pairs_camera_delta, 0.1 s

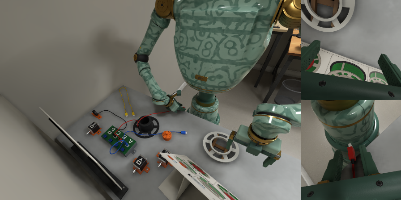R 202 47 905, 74 29 61, 34 62 -71, 32. L 353 200 523, 13 72 68, 79 34 -51, 110. Base. Camera 697, -13 -72 -68

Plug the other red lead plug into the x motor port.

R: position x=+0 y=+0 z=+0 rotation rx=+0.0 ry=+0.0 rz=+0.0 grip=-32 | L: position x=+0 y=+0 z=+0 | base forward=+0 left=+0 turn_left=+0.0
